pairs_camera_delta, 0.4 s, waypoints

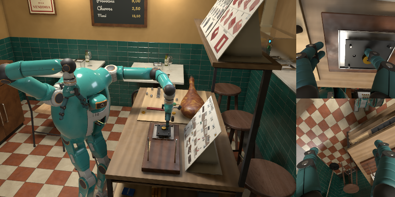R -372 63 1209, -2 91 42, 57 -34 75, 126, tips 0 -75 146, 12 74 147, -12 74 147. L 127 160 1584, -2 91 42, -10 42 -90, 94, tips 0 54 146, 12 -58 147, -12 -58 146. Base. Camera 1767, 1 -91 -42

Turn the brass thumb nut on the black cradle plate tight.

R: position x=-1 y=+0 z=-1 rotation rx=+0.0 ry=+0.0 rz=+0.0 | L: position x=-31 y=+1 z=-4 rotation rx=-0.1 ry=+0.2 rz=-0.2 grip=+8 thumb thumb_x=+0 thumb_y=+7 thumb_z=-1 index index_x=+0 index_y=+0 index_z=+0 middle middle_x=+0 middle_y=+0 middle_z=+0 | base forward=+0 left=+0 turn_left=+0.0
